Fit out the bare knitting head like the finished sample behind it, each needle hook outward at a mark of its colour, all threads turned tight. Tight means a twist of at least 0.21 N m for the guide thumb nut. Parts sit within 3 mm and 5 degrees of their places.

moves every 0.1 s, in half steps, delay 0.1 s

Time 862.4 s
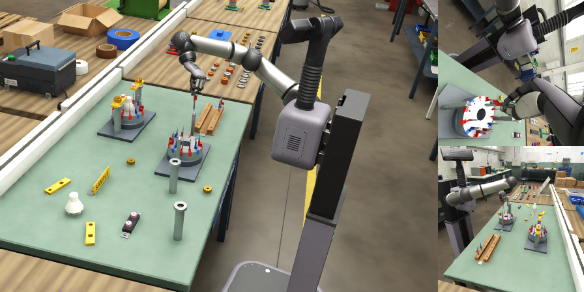C531 R500692658492596475582492443000t513532604i514546605m505537561r491534554e553667699

R494604467498454498500
R500602486498464498500
R500580496500478498500
R500556498500488500500
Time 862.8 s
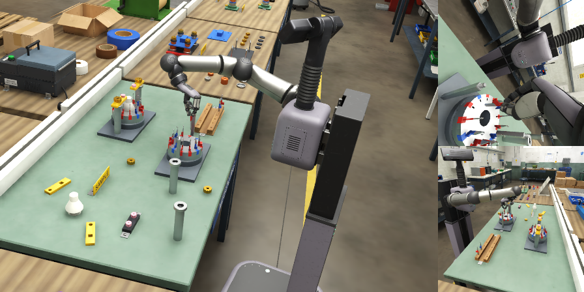C531 R499710652502596473594489468000t513532604i514546605m505537561r491534554e545675691

R502530498
hold
hold
hold
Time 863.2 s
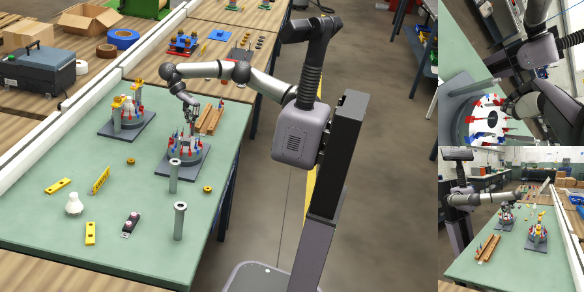C531 R499716652502596472595489471000t513532604i514546605m505537561r491534554e544678691

R500498498
hold
R502498498503502506500
R504500496505504511500
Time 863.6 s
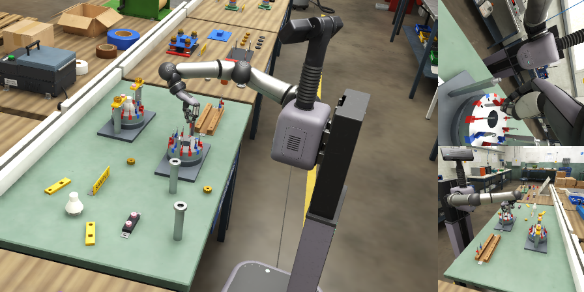C531 R499716652502596473595490471000t513532604i514546605m505537561r491534554e544678691

R504502498505504511500
R502504498
R500508498
R500512498
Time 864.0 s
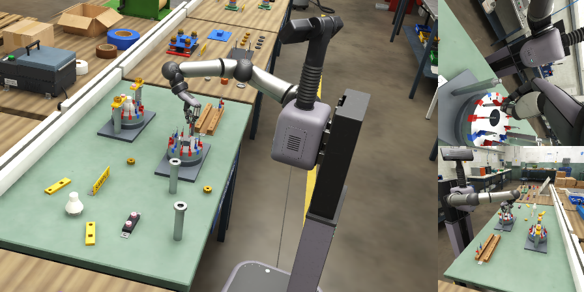C531 R499717652496597475595495469000t513532604i514546605m505537561r491534554e546677693

R500510498
hold
hold
hold
R502512496
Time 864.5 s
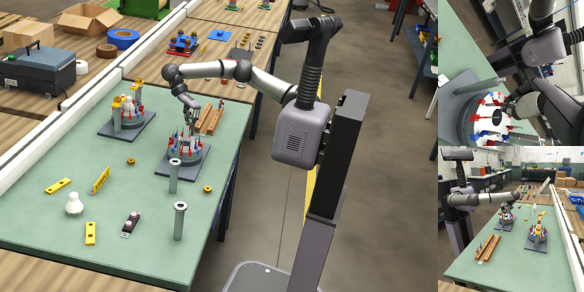C531 R499718652496597475595495469000t513532604i514546605m505537561r491534554e546677693

R502526496
R502534496
R502534498
R502524498
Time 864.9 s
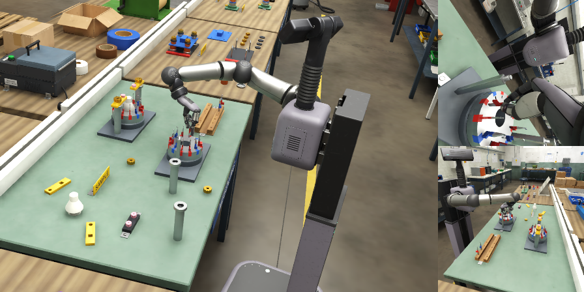C531 R499722652497597475595495469000t513532604i514546605m505537561r491534554e545679693

R502514498
R500506498
R496502500
hold
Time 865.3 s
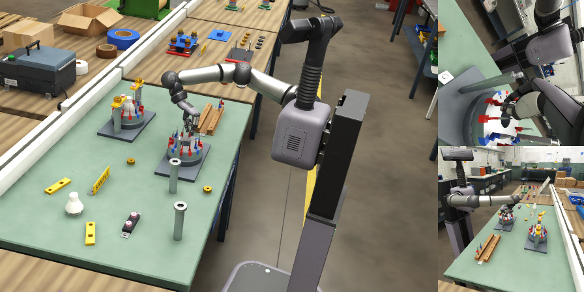C531 R499726652497597475595495469000t513532604i514546605m505537561r491534554e545680694

hold
R500498498i500499500
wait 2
R502498498t500499500i500499500
Rt500497500i500502500m500500501r500500501
R504498496t500495500i499504500
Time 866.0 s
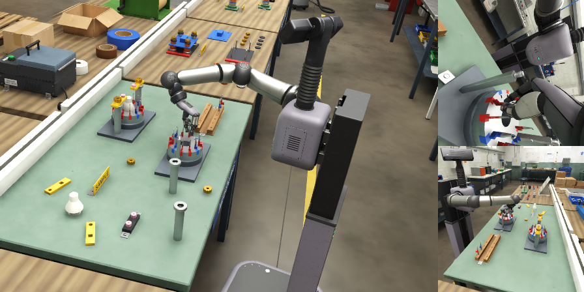C531 R499726652496597475595495469000t513532604i514547605m505536561r491534554e545680693

R504496496t500495500i499505500m500500502
R504478496r500500501
R502456498500502502500
R504430500502510502500
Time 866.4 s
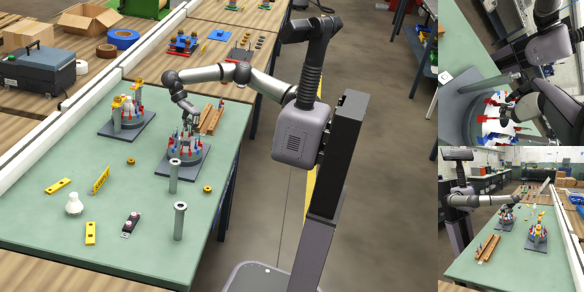C531 R499724651496597475595495469004t512527604i513551605m505537563r491534555e545680694

R505414507502524500500
R515404530500542500500
R524408555500558502500
R535436584500564502500
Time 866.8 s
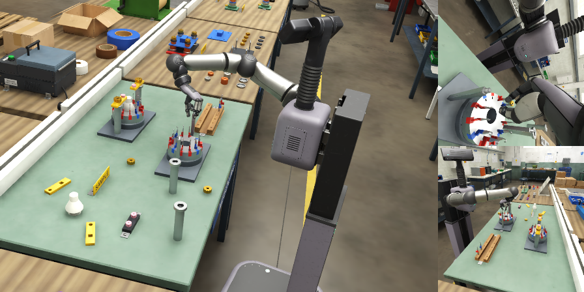C531 R500711653492597476590496456005t513527604i513552605m505537563r491534556e549673697

R543472603500562502500
R546506614500556500500
R545524616500550500500
R543532616502546500500e596528561
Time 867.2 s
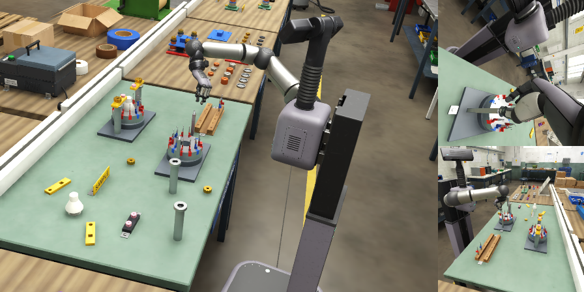C531 R507704674482597482563497422005t513527604i513552605m505537563r491534556e567669713

R543534616502546500500e593536553
R544534614502546500500
R544534614502546500500
R544534614502544500500
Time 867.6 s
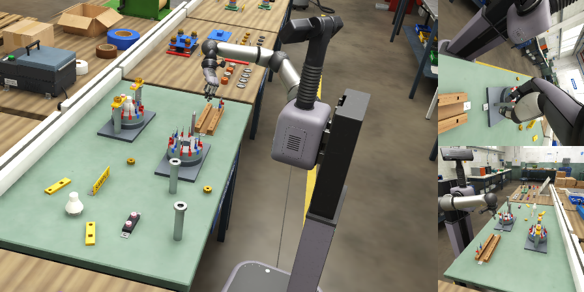C531 R515711696477597489537498407005t513527604i513552605m505537563r491534556e584675723

R544534614502544500500
R543534616502542500500
R541534615502538500500
R540538611502538500500
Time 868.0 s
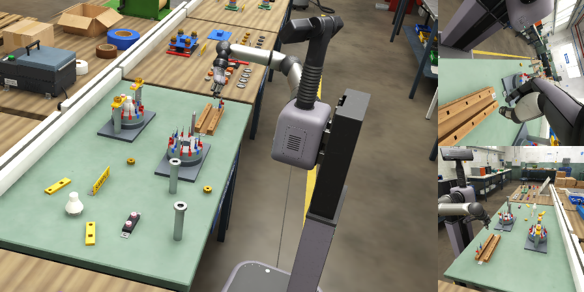C531 R523717718475597496511499401005t513527604i513552605m505537563r491534556e598680727

R539544603502540500500
R530550576502538500500
R517556544502532500500
R506556517502520500500
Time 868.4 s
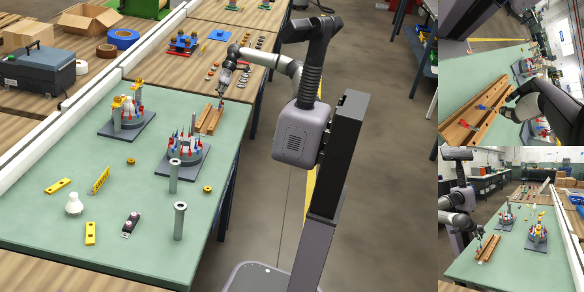C531 R529726736474597503486499401005t513527604i513552605m505537563r491534556e607684728

R502550504502510500500
R500532498
hold
hold
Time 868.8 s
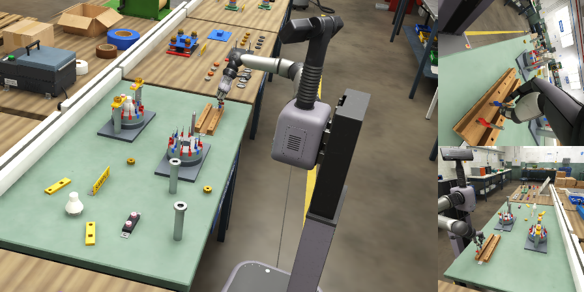C531 R530734737475597505480500402005t513527604i513552605m505537563r491534556e609686728

hold
Rt500504500i501495500
Rt500505500
Ri501494500
Rt500504500i500494500
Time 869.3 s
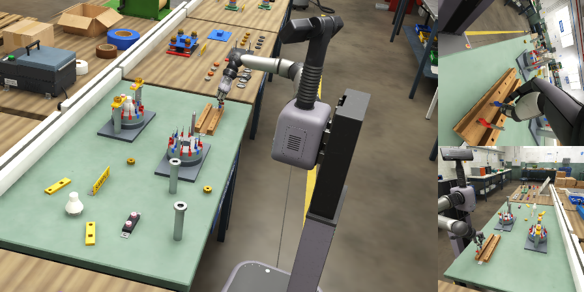C531 R530734737474597505480500402000t513530604i514548606m505537563r491534556e609686728

R500500498t500504500i500495499
Rt500503500
R500496498t500501499i500498499m500500499r500500499
R500482498
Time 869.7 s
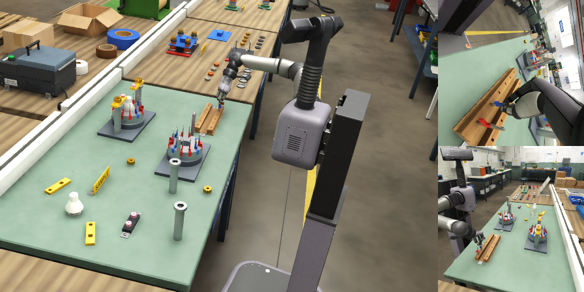C531 R530734737474597505480500402000t512532605i514545606m505537563r491534556e609686728

R498468496m500500498
R499456490500492500500i500499500r500500499
R498454478498484500500
R496456445498474500500
